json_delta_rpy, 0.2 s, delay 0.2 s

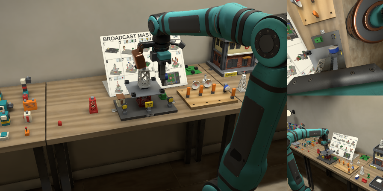R 503 125 175, 1 -4 -100, -100 -7 -1, 13. Camera -605 434 707, 86 -18 -48, -20 -98 0

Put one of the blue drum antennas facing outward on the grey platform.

{"arm": {"position": {"x": 0.1, "y": -0.3, "z": 0.0}, "grip": 0.00}}
